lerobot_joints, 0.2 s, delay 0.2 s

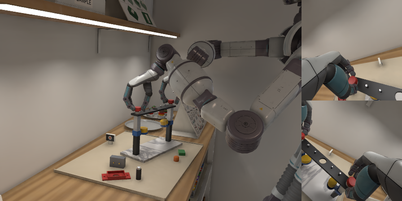R joints 98 23 -95 114 48 -93 101, 618 77 1058, -1 0 -100, 99 -17 -1, 39, tips 21 29 153, 34 87 155, 9 88 154. L joints 47 38 -22 111 23 -100 46, 707 321 1061, 0 1 -100, -93 -37 0, 23, tips 23 -37 153, 33 -81 154, 9 -79 153. Torso joints 544. Base. Camera 304 1468 1327, 28 -94 -19, -95 -30 5
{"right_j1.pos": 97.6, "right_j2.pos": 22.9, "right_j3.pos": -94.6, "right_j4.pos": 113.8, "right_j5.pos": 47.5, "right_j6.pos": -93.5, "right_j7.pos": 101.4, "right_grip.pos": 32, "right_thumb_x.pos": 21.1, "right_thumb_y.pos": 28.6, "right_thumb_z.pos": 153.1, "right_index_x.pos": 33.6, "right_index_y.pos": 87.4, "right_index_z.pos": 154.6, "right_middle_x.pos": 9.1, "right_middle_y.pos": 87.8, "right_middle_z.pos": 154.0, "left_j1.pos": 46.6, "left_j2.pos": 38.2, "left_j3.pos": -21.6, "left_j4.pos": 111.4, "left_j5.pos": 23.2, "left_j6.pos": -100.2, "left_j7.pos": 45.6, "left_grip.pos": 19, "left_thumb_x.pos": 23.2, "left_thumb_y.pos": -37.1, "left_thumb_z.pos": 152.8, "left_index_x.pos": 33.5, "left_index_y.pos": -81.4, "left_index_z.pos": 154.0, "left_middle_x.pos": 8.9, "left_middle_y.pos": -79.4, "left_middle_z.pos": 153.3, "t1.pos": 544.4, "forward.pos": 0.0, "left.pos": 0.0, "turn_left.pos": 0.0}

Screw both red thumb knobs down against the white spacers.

{"right_j1.pos": 97.6, "right_j2.pos": 22.9, "right_j3.pos": -94.6, "right_j4.pos": 113.8, "right_j5.pos": 47.5, "right_j6.pos": -93.4, "right_j7.pos": 101.4, "right_grip.pos": 33, "right_thumb_x.pos": 21.0, "right_thumb_y.pos": 28.6, "right_thumb_z.pos": 153.8, "right_index_x.pos": 33.6, "right_index_y.pos": 88.3, "right_index_z.pos": 154.6, "right_middle_x.pos": 9.1, "right_middle_y.pos": 87.9, "right_middle_z.pos": 153.9, "left_j1.pos": 45.6, "left_j2.pos": 44.5, "left_j3.pos": -18.9, "left_j4.pos": 107.2, "left_j5.pos": 48.5, "left_j6.pos": -83.5, "left_j7.pos": 11.8, "left_grip.pos": 6, "left_thumb_x.pos": 22.0, "left_thumb_y.pos": -45.8, "left_thumb_z.pos": 150.6, "left_index_x.pos": 32.6, "left_index_y.pos": -75.8, "left_index_z.pos": 153.0, "left_middle_x.pos": 9.1, "left_middle_y.pos": -75.9, "left_middle_z.pos": 152.7, "t1.pos": 544.4, "forward.pos": -0.1, "left.pos": 0.0, "turn_left.pos": 0.0}
